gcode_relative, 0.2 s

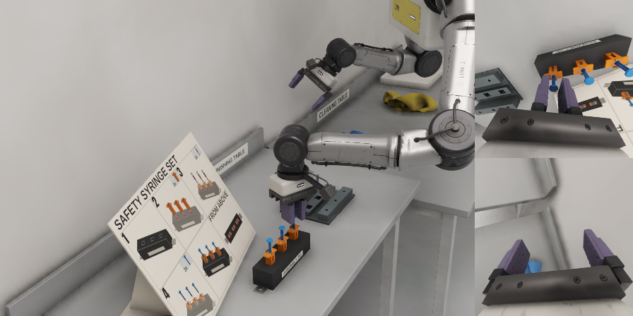R 314 -238 151, 67 0 -74, 58 -62 52, 94. L 471 410 107, 1 0 -100, 89 45 0, 19. Base. Camera 682 1614 837, -7 -90 -43, -99 10 -5

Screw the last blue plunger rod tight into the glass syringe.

T2 G91 G1 X-0.1 Y0.0 Z-0.9 A0.0 B0.0 C16.2 S10.0
